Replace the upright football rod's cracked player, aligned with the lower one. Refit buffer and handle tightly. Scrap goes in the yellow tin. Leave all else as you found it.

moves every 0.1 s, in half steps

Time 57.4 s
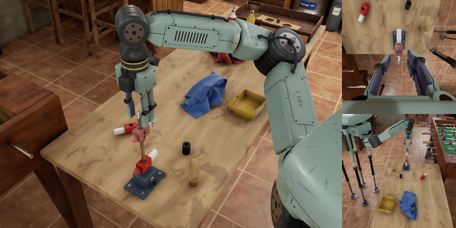C540 R483631409500600501584500446042e569591422

R500578500e509534515
R500562500e508528512
R502544501e505520509
R502524501
hold
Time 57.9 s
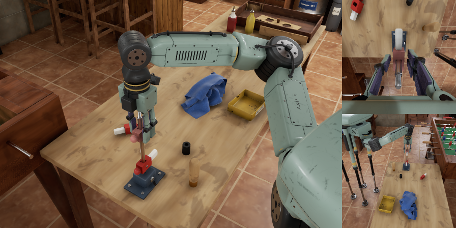C540 R483643409500600500584500446042e571597425

hold
hold
R500500500498500499460
R500500500498500499460
R500500500500500500460
hold
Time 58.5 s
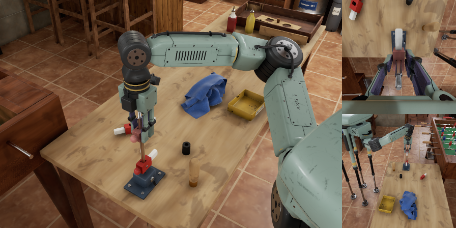C540 R483643409500600500584500446028e571598425

hold
hold
hold
hold
hold
